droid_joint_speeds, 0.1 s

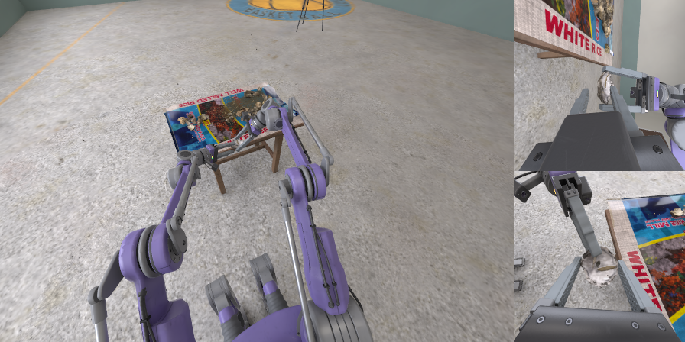R joints 18 50 82 48 83 79, 672 -223 97, 17 67 -72, 97 -25 -1, 65. L joints -13 48 103 73 59 -4, 666 -191 91, 25 -91 -33, 10 -31 95, 38. Torso joints 22. Camera 73 -33 722, 53 -26 -81, -44 -90 0

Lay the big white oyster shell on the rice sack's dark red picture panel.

[0.00, 0.00, 0.00, 0.00, 0.00, 0.00, 0.31, 0.00, 0.01, -0.01, 0.00, 0.01, 0.00, 1.00, 0.000]
